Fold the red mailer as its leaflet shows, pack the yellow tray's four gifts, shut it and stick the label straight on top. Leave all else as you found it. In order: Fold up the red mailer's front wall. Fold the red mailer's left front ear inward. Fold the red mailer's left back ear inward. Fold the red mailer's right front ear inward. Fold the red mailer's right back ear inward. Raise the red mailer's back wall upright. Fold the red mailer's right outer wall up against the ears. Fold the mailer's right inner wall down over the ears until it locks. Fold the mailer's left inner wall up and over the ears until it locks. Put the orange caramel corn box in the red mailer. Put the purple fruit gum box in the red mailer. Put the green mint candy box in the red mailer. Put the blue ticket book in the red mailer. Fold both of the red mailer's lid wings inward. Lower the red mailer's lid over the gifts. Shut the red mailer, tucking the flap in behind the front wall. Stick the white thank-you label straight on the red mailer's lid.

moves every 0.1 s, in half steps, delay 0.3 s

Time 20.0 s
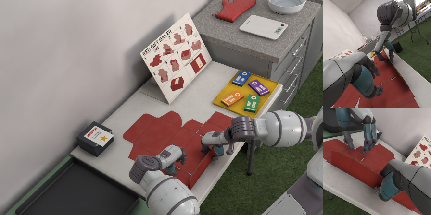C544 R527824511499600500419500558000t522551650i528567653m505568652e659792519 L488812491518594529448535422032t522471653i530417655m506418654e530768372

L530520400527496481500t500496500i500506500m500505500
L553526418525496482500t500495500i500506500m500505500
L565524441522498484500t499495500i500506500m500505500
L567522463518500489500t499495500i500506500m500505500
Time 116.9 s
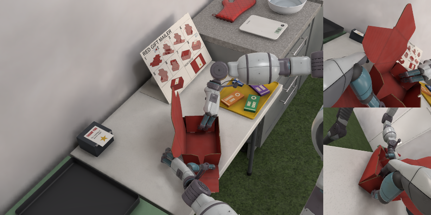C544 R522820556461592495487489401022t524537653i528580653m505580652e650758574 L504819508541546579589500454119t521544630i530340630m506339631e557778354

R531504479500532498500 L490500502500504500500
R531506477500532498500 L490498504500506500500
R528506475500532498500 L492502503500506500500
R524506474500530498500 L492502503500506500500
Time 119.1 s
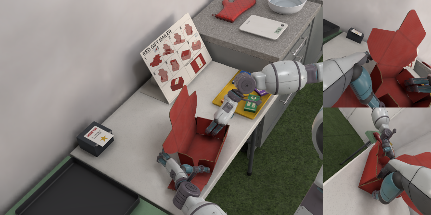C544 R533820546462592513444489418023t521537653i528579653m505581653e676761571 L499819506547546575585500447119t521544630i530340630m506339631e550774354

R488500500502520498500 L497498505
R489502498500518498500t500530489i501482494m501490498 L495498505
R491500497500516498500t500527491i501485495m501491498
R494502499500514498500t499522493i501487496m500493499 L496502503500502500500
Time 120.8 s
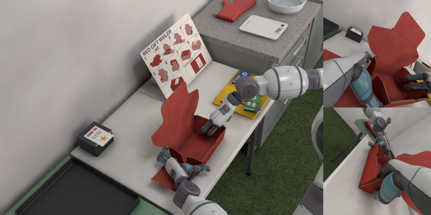C544 R530820546466592520428489431022t520537653i530577653m505581653e676766566 L500820510547545576585500447119t520545629i530340630m506339631e550775356

Lt502499501
hold
Li500502502m500502502
Li500505505m500506505
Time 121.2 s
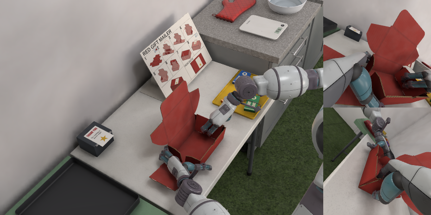C544 R530820546467592521428489432022t520536653i530577653m505580653e676766566 L502821511548544576585500447119t520545629i530340630m506339631e550776357

Lt501499500i500503503m500509508
Li500499499m500510509
L503502504m500510509
Rt503534487i499483494m501491497 Lt502499501i500502501m500505504
Lt502495504i500505504m500500498
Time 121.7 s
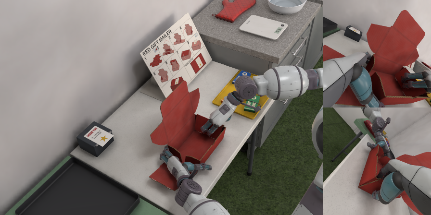C544 R530820546467592521428489432022t520536653i530577653m505580653e676766566 L502821511548544576585500447119t520545629i530341632m506348639e550776357

L502500502i500505504
L500498500t501494505
L498498498t501495504m500501500
L497496496
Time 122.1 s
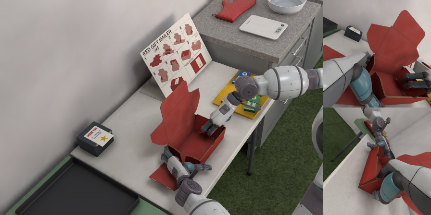C544 R530820546467592521428489432022t520536653i530577653m505580653e676766566 L501821511547544576585500447119t520545630i530342633m506349641e550776357

L497496494
L495494495
L495496493i500504502m500503501
L495496493t501494504i500505503m500504501
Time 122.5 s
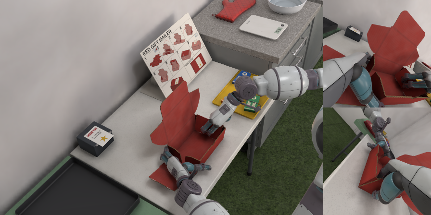C544 R530820546467592521428489432022t520537653i530578653m505580653e676766566 L501820511548544576585500447119t520543631i530342633m506348640e550775357

L495496493t501492505i500507504m500506502
L495496495t500492505i500506504m500505503
R500502502 L495496495t500492505i500506504m500505503
Lt500492505m500505502
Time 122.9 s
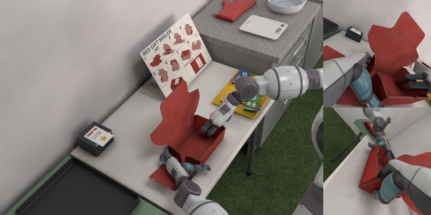C544 R530820546466592520428489431021t520537653i530578653m506580653e676766566 L500819509548545576585500447119t521541633i530345634m506350640e550775356

Lt500492505i500506503
hold
Lt500491505i500506503m500506501
hold
Lt500490506i500507504m500506502
L498500498
hold
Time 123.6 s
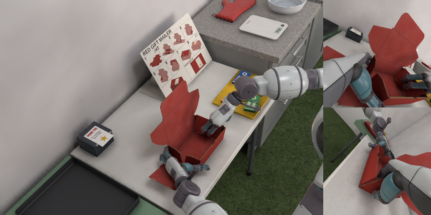C544 R530820546466592520428489431021t520537653i530578653m506581653e676766566 L500819509548545576585500447119t520539634i530346636m506352642e549774355

Rt502517495i500491497m500495499 Lt500495503i500504502m500504501
Rt500499500i500499500m500499500 L498500498t500501500i500500499m500500499
Ri500501500m500501500 Lt500501499i500499499m500499499
Lt500501498m500499499
Rt500501500i500501500m500501500 Lt500502498i500498499m500498499
Rm500501500 Lt501502498i500498498m500498498
Rt501497499i500505500m500505500 Lt501503498i500498498m500497498
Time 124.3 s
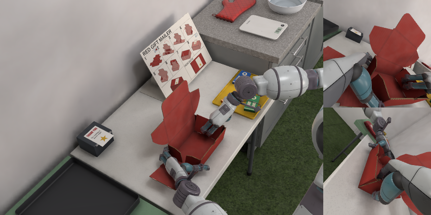C544 R530820546467592520428489431026t520534653i530579653m505582653e676766566 L500819509547545576585500447119t520540634i530346635m506351641e549774355

Rt501492499i500510500m500510500 Lt501503497i500499499m500498498
Rt502491500i500512501m500511501 Lt500502499i500501501
Rt501495500i500510501m500505501 Lt501499501i500501501m500497497
R498500498t500499501i500507501m500499501 Lt501498501i500500501m500495496
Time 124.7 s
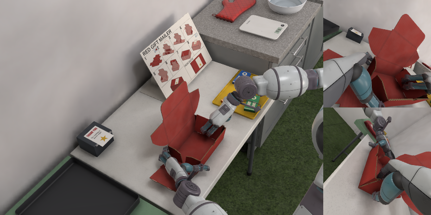C544 R530820546467592520428490431029t520533653i530582653m505584653e675766566 L500819509547545576585500447119t520542632i530344633m506349639e550774355

R497500496t500501500 Lt501498501i500499500
R495500497i500497500m501497500
R495500497i500494500m501498500
R495500497i500494500m500498500
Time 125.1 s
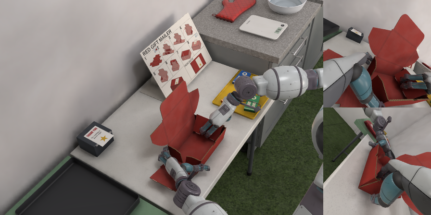C544 R530820546467592521428490431048t521526653i530596655m505592655e675766566 L500819509547545576585500447119t521542632i530344634m506344636e549774355

R495502495i500496500
Rt500505499m500498499 L501502504496502503500
Rt501512498i500494499m500497499 L502506512493508505500
Rt501516497i500492498m500496499 L503506520491510506500
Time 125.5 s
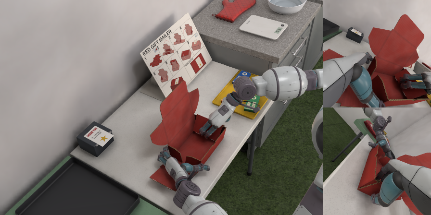C544 R529820545467592521428490431044t522526653i530591655m506590655e674766566 L500819509547545576585500447119t521542632i530344634m506343635e549774355

Rt501513498i500494499 L506506521491508506500
Rt502510499i500498500 L511506520491504506500t501498501
Rt502507499i500501500 L513504518493502505500t501498502i501502501
Rt502506499i500502500m500501500 L512504514495500505500t502500500m500504503
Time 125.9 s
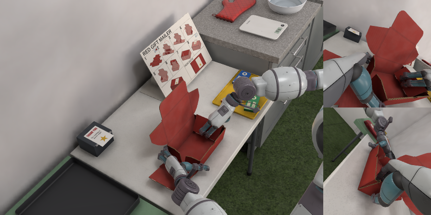C544 R529820545468592521428490432037t520529653i530585654m506586654e674767566 L500820511549549572582500443119t520543631i529342633m506343635e546773357

R497500494t502505500i500503501 L510504509494500503500t502500500i501503502m500507507
Rt503506500i500503501m500502501 L507502505i501502502m500510509
Rt503506500 L504500501m500511509
Rt502506500 L502498500t501496503i501505503m500501499
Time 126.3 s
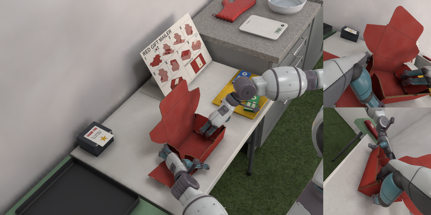C544 R529820545468592521428490432041t520525653i530586654m506586653e674766566 L501821512548554569582500443119t520543631i529340631m506345636e545773358

Rt502506499i500501500 L502498500498502500500t501495504
L502496498t501495504i501505503
Rt502505499 L500496498t501494504i501506504m500502500
L500496498m500503502
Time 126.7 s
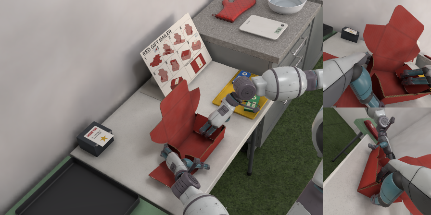C544 R529820545468592521428490432045t520523654i530589655m506587654e674767566 L501820512547555569582500443119t520543631i529341632m506350643e545773358

Rt502505500i500499500 L502498498t500497502i500505504m500504502
Rt502507500m500499500 L502498498
Rt501508499i500498499 Lt500498501i500504503m500503501
Rt501506499 Lt500497502i501505503m500503502
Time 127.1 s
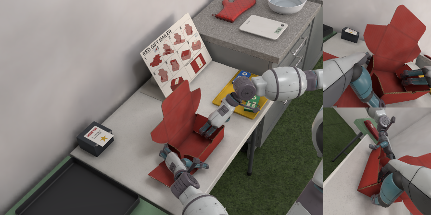C544 R529820545467592521428490431044t521524653i530590655m506588654e674767566 L500820511548555568582500443119t521538635i529345634m506350640e544772357

Ri500500499 Lm500504502
Rt501504500i500501501 Lt500496502i501505503
Rt501503500i500501501 Lt500496503i500505504m501504502
Rt501504500 Lt500496503
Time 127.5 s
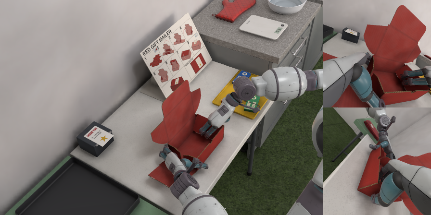C544 R529820545467592521428490431042t521526653i530588654m506587655e674767566 L500819511548555568582500443119t521536636i529346635m506352642e544772357

Rm500501500 Lt500496503i500505503m501505502
Rt501504500 Lt500495503i501506503m500506502
Ri500501500 Lt500495503
Lt500495503m500506502
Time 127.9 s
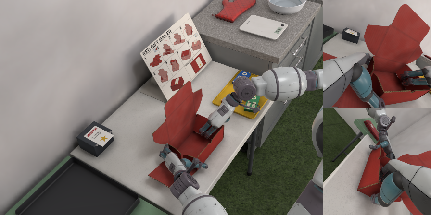C544 R529820545467592521428490431043t521525654i530589655m506587655e674767566 L500819511547555569582500443119t520534638i529349638m506353643e544772357

Lt500495503i500504502m500507502
Rt500503499 Lt500495503i500505503m501507503
Lt501493503i500508505m501507503
Lt501491505i500509506m501507504
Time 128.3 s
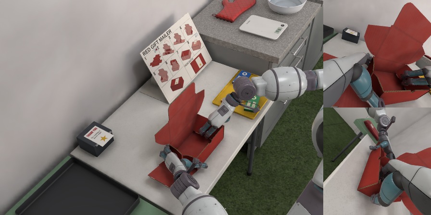C544 R529820545467592521428490431044t521525654i530590655m506589655e674767566 L500819511547555568582500443119t520528643i529353640m506357645e544772357

Rt501505500i500499500 Lt501491504i501509505m500507503
Rt501509499i500497499m500498499 Lt500490503i501508504m500508503
Rt501512498i500496499 Lt501489503i501508504m500509503
R500500500498500502500t501509499 Lt501489503i500508504m500510503
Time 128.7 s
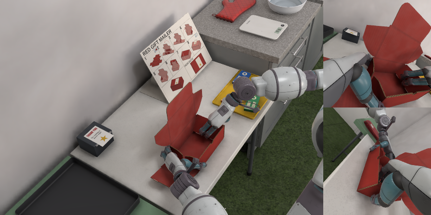C544 R529820545467592521428490431045t521523653i530590655m506589655e674767566 L500819511547555568582500443119t519523646i529359644m506362648e544772357

R505496503489494510500t500502500i500501500m500500501 Lt501488504i500509505m500511504
R511492508478490516500t500498501i500503501m500501501 Lt501486504i500511505m500512504
R514488514471488521500t500498500m500502500 Lt500485504i500512505
R513486516469488521500t500498500i500503501m500502500 Lt499483504i500513504m500512502
